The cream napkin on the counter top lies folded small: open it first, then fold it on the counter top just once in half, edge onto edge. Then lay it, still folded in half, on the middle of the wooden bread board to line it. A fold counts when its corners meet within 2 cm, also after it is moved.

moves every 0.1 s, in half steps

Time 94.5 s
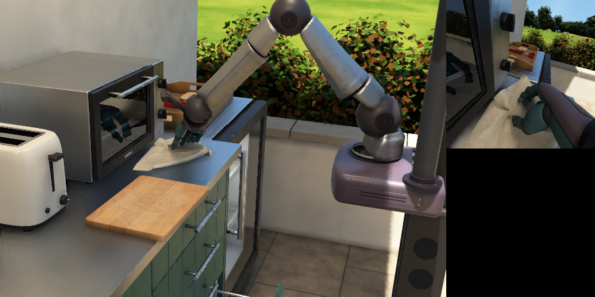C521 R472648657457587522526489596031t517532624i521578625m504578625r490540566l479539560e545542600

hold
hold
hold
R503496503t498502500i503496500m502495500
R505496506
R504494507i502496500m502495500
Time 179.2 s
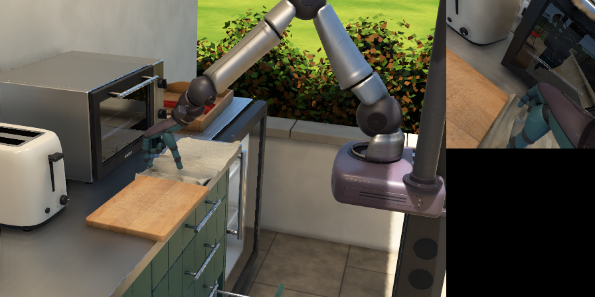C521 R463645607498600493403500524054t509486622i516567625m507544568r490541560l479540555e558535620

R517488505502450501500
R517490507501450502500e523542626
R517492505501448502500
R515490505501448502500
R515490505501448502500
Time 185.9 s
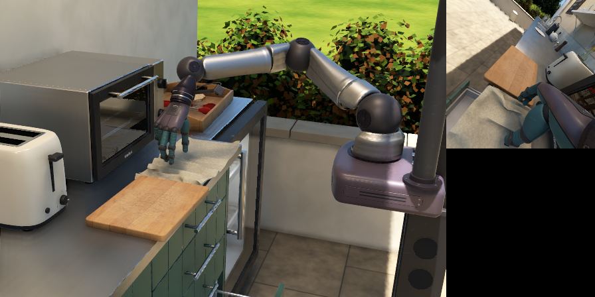C521 R475638610501600500460500408072t516495624i522586628m504578626r490540566l479539559e564580672

Ri500496500
hold
Ri500497499
Rm500499500
Ri500497499
Ri500496499
R491502502499498504500i500496499
R471508508500498508500i500496499
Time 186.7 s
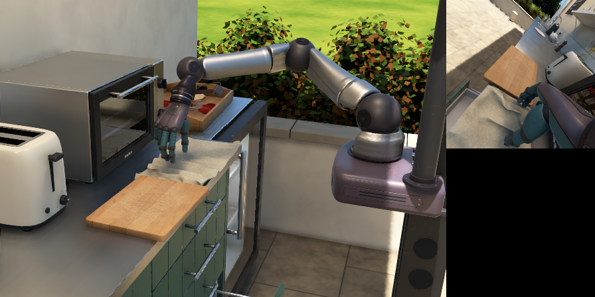C521 R475638610500600500460500408065t516495624i521576626m504574625r490540566l479539559e563580672

R450512514500496513500i500497499
R439516517502496515500
R439516517501496517500
R445518517499496516500
R459526513500498513500e477536493
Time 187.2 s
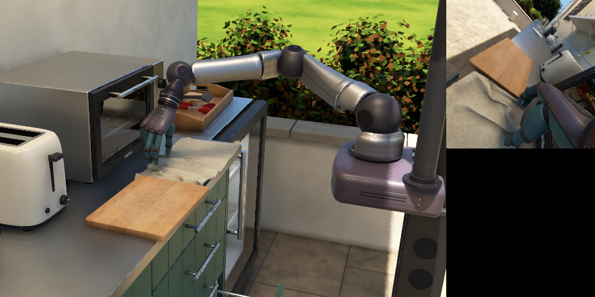C521 R463641613491600500462497407064t516495624i521574625m504574625r490540566l479539559e558585670

R474534509e486536498
R489534503
hold
hold
hold
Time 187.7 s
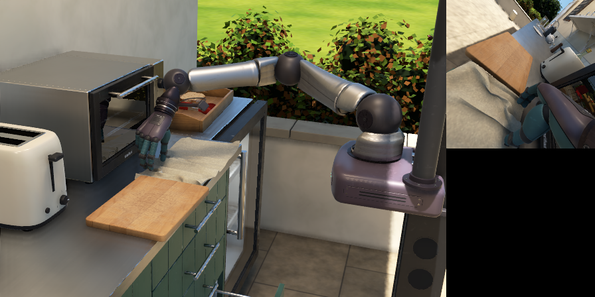C521 R460647614488599500463496407064t516495624i521574625m504574625r490540566l479539559e556590670

hold
R502514499
R501526498
R501530498
R502524499
R505514506
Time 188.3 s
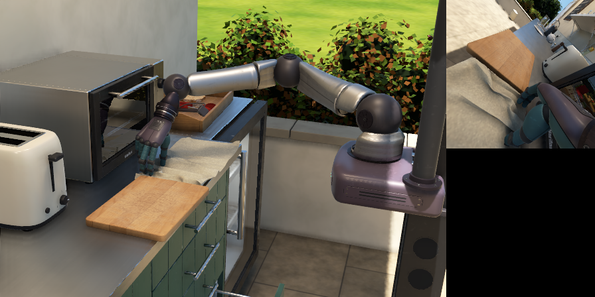C521 R460651614488599500463496407064t516495624i521574625m504574625r490540566l479539559e556592670

R507506510
R507504519
R508504521
R508504521
R508504521
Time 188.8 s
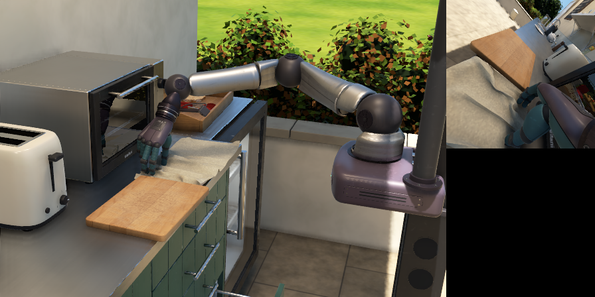C521 R461651617488599501463496407064t515495624i521574625m504574625r490540566l479539559e557592671

hold
hold
hold
hold
Ri500508500m500508500
Ri499513500m500510500
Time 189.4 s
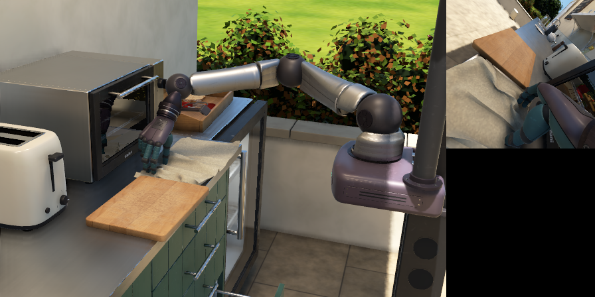C521 R461651619488599501463496407065t515495624i521575625m504575625r490540566l479539559e558592671

Ri499513500m500510500
Ri500511500m500510500
Ri500508500m500508500
hold
hold
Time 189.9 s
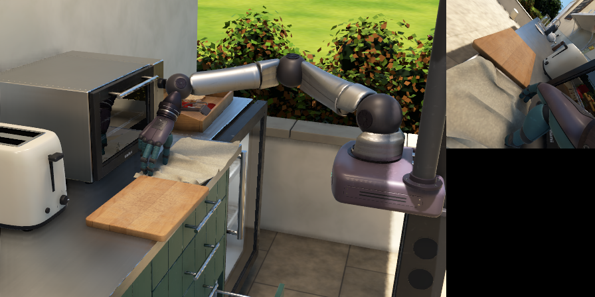C521 R461651619488599501463496407081t515495624i521592626m504590625r490540566l479539559e558592671

hold
hold
hold
R504504501500500500500
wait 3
Ri500499501m500512499
hold
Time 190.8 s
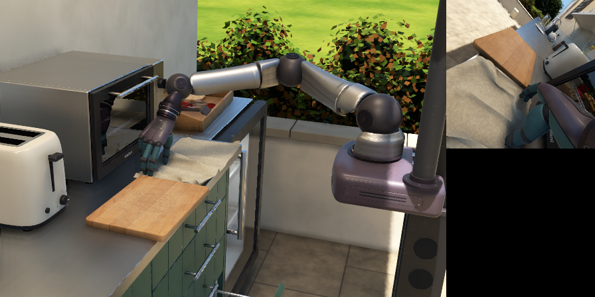C521 R461651619488599502463497407082t515495624i521593626m504593625r490540566l479539559e558592671

Ri500500501m500511500
Ri500502500
Ri500503500
Ri500504500
hold
Ri500504499
Ri500505499
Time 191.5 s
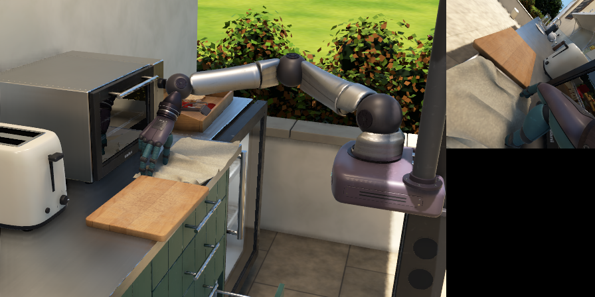C521 R461651619488599502463497407090t515495624i521597626m504604625r490540566l479539559e558592671

hold
hold
R502492501t500506500i503497500m503496500
R504480499t500513500i503489500m503488500
R514466496i502489500
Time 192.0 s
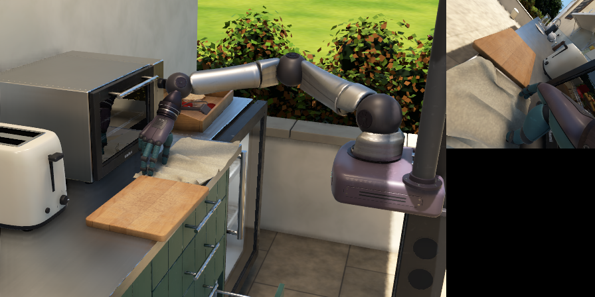C521 R461651619488599502463497407082t515501624i523597626m506599625r490540566l479539559e558591671

R524460488t500512500i501490500m500488500
R533464480499500498500t500512500i500489500m500488500
R536472475t500507500i500489500m500488500e515482506
R538482471498500493500t500505500i500490500m500488500e511490505
R538490470498498491500t500503500i500496500m500495500
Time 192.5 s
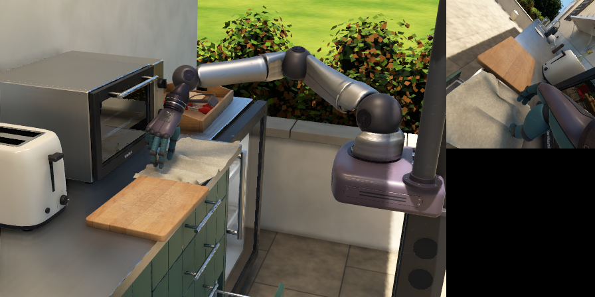C521 R468644615490599501463497407048t515516624i524579626m506579625r490540566l479539559e562587673

R537496467499498489500t500499500i500499500m500499500
R535500466499500489500t501512499i500494499m500495499r500500499l500500499
R532504470499500489500t500501500i500498500m500498500r499500500l500500501
R526508476498500491500t500508499i500494499m500495499r500500499l500500499
R517514486t499495500i500501500m500501500r500500501l500500501
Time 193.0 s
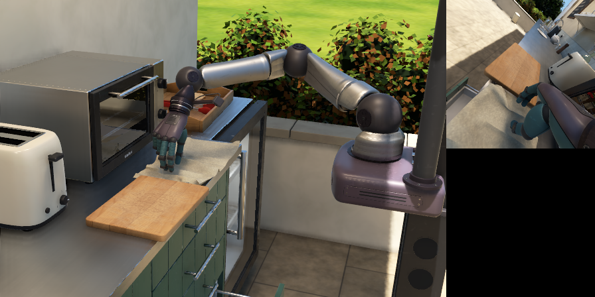C521 R474645609497600500463499407037t515522624i524574625m506574625r490540565l479539559e562585672

R510520495
R505516497
hold
Ri500501500
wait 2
R499512502
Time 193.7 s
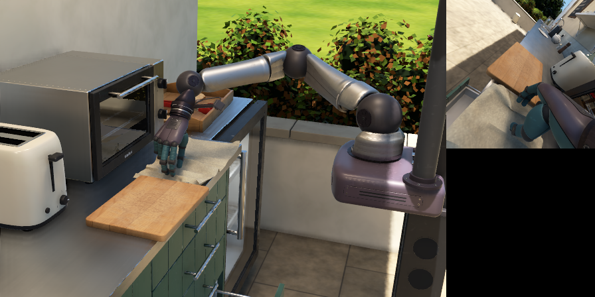C521 R475648608498600500463499407044t515517624i524576625m506576625r490540566l478539560e562585673

R497522503
R497526503
R498522501
hold
hold
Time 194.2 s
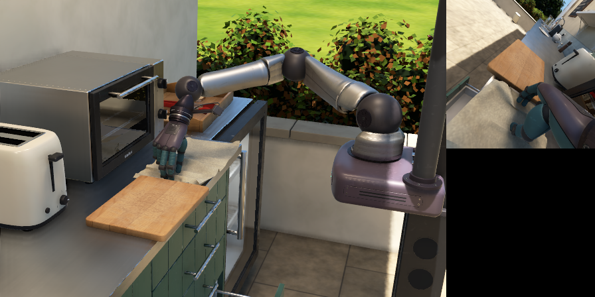C521 R474651608498600499463499407044t515517624i524576625m506576625r490540566l478539560e561587673

hold
Rt500505500i500495500m500496500
hold
Rm500496500
Rt500504500i500495500m500496500
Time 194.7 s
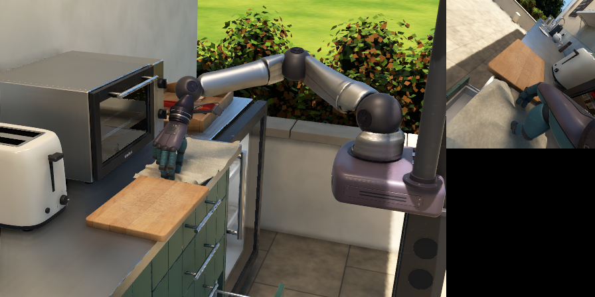C521 R474651609498600500463499407036t515520624i524572625m506572625r490540566l478539560e561587672

Rm500496500
Rt500504500i500495500m500496500
Ri500495500m500496500
Rt500504500i500495500m500496500
Rt500504500i500495500m500496500
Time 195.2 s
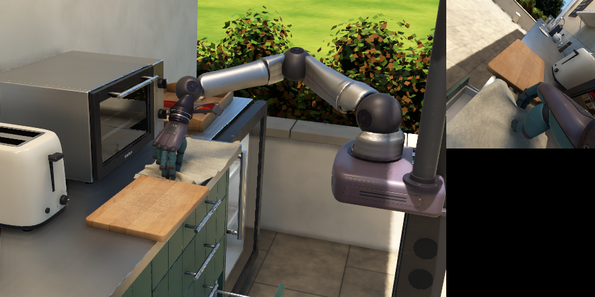C521 R474651609498600500463499407026t515524624i524564625m506566625r490540566l478539560e561587672

Rt500499500i500495500m500496500
Ri500495500m500496500
Ri500495500m500496500
Ri500495500m500496500
Ri500495500m500496500
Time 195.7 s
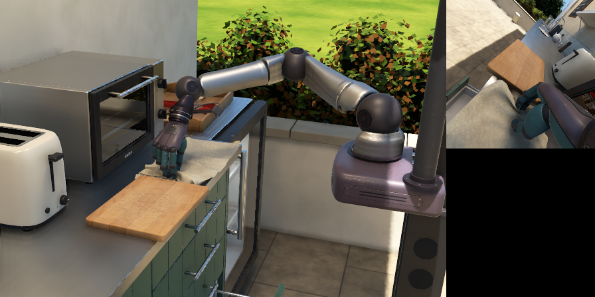C521 R474651608498600499463499407020t514524624i524557625m506560625r490540566l478539560e561588672

Ri500495500m500496500
Ri500495500m500496500
Ri500495500m500496500
Ri500495499m500495500
Ri500495499m500495500
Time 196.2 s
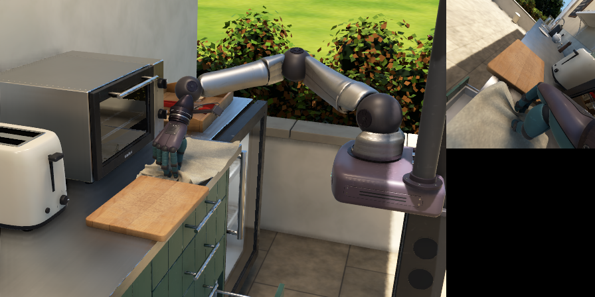C521 R474651608498600499463499407013t514524624i524549625m506553625r490540566l478539560e561588672

Rm500495500
Rm500495500
Rt501502500i499500500m500497500
Rt501507499i499499499m500499499r500500499l500500499
Rt501512498i499497498m500498498r500500497l501500497
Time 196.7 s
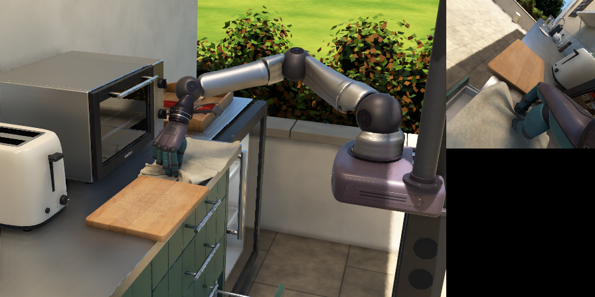C521 R474652609498600500463499407005t515527624i523546624m506548624r490540566l478539559e561587672

Rt501514497i499495498m499497497
Rt501510498r500500497
Rt501509498m500497499r500500497l501500497
R502500499r500500497
Rt501510498m500496499r500500497
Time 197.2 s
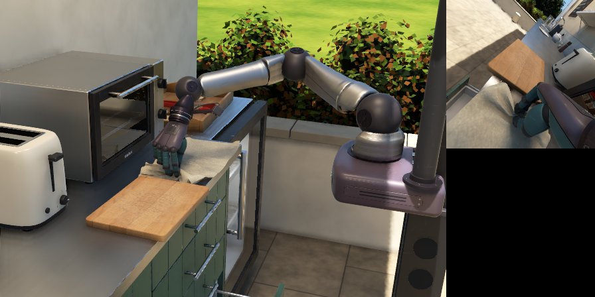C521 R474652609498600500463499407001t515531623i524545624m506547624r490540561l479539555e561588673

Rr500500497l500500498
Rt501511498m499495499l500500498
Rr500501497l500500498
Rl500501498
R502500499t501512497m500495497
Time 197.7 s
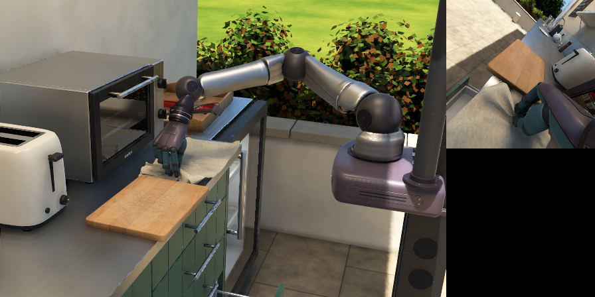C521 R474651608498600500463499407000t515531624i524546624m506546625r491541557l479540552e561587672

Rr499501499
R502498499l500501499
Rm499496498r499501499
Rr500501499l500501499
R502498501r500502499
hold
R502498501
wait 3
R502490501
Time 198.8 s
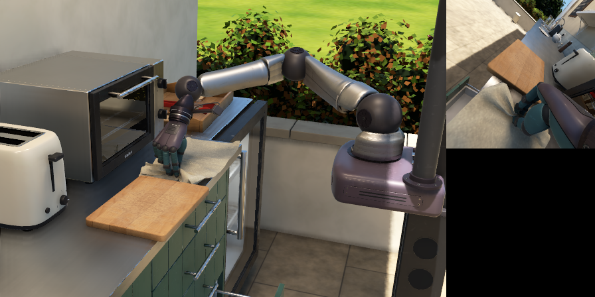C521 R474651608498600500463499407000t515531624i524546624m506546625r490543556l478542551e561587672

R502480499
R502466499
R504456499
R504450499e505480497
R504444499e505480497
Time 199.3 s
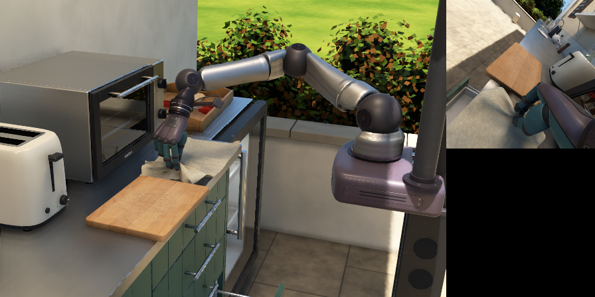C521 R474645608498600500463499407000t515531624i524546624m506546625r490543556l478542551e562584672

R504442499e505480497
R504444499
R504460499
R504478499
hold
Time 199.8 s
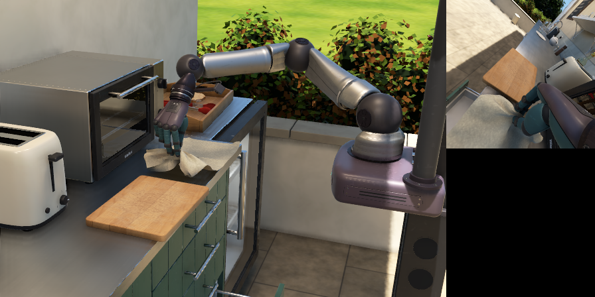C521 R475636608498600500463499407000t515531624i524546624m507546625r490543556l478542551e563580672

hold
hold
hold
hold
hold
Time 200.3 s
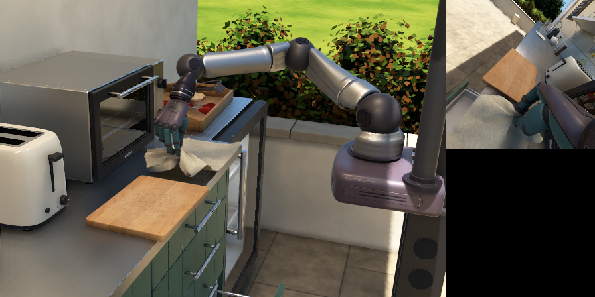C521 R475636608498600500463499407000t515531624i524546624m507546625r490543556l478542551e563580672

R501496496
R502478486
R502462471
R501460446
R498472420
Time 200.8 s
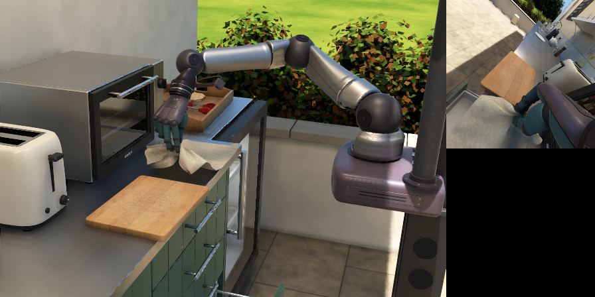C521 R475631605498600500463499407000t515531624i524546624m506546625r490543556l478542551e562577670

R496486401e459482463
R492494393e452486457
R489498390e446490451
R485498387500498500500e442488443
R479500387e437494438
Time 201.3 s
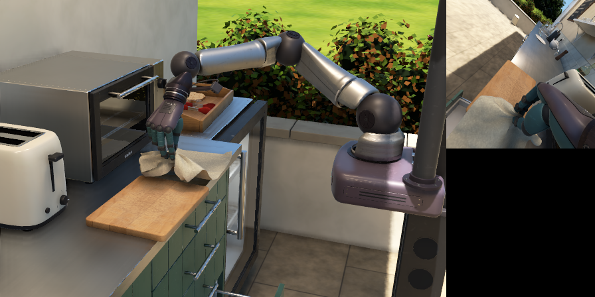C521 R472630584498600500464499407000t515531624i524546624m507546625r490543556l478542551e553573661

R475500386500496500500
R472502390
R472500390499496502500
R470500395
R467500399
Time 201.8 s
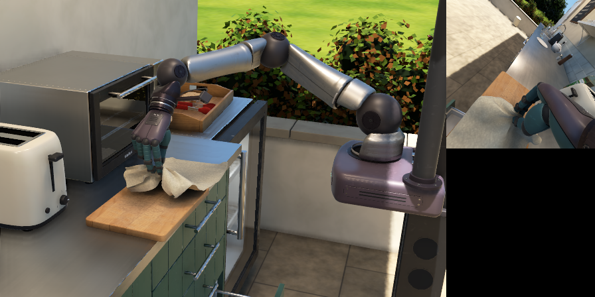C521 R466630561498600500466499406000t515531624i524546624m507546625r490543556l478542551e540573646

R466502402e448516422
R467504407
R469508416
R472510425
R479516437
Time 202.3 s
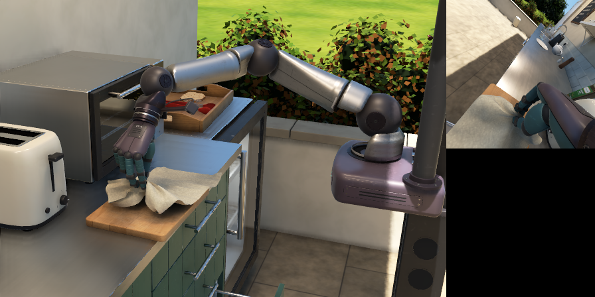C521 R459632543498600500466499406000t515531624i524546624m506546625r490543556l478542551e530575631

R483518451
R491514468
hold
R501502496
hold
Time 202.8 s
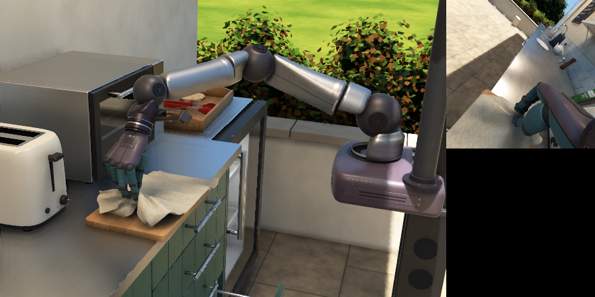C521 R456635536498600500466499406000t515531624i524546624m506546625r490543556l478542551e527577624

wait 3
R503496503
hold
hold
R503498503486498504500
R503498503474498509500
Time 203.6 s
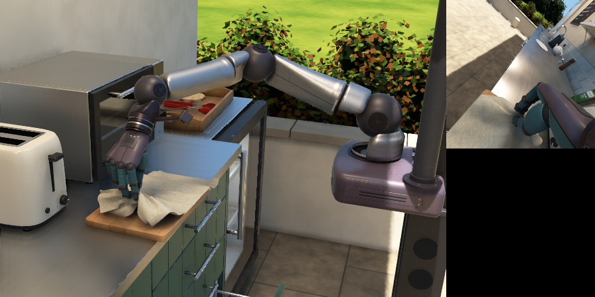C521 R456635536497600497466496406000t515531624i524546624m507546625r490543556l478542551e528577625

R503498505463500512500
R505498506459500513500
R505498506459500513500
R505500506458500515500e512588564
R503500503458500515500
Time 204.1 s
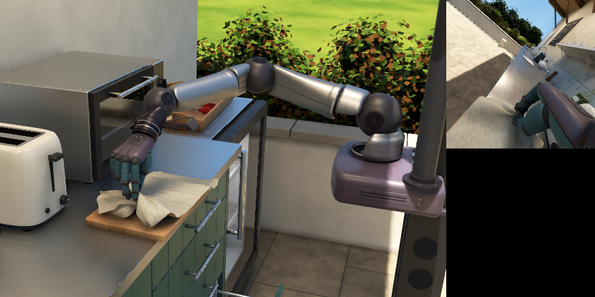C521 R456635536487594470468467411000t515531624i524546624m507546625r490543556l478542551e530589639

R503500503458500515500
R503500503458500515500i498495498
R505500506461500513500
R503500505472500510500
hold
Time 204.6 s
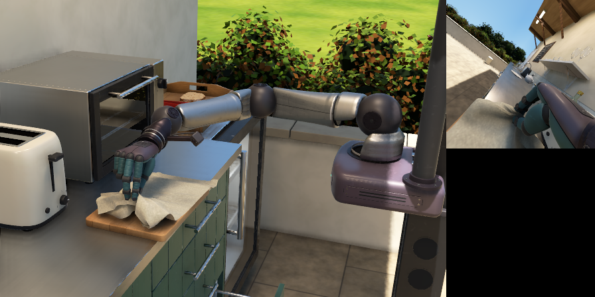C521 R456635535479582447472443422000t515531624i524546624m507546625r490543556l478542551e534609647

hold
hold
R504498501
hold
R503490503
R505480506
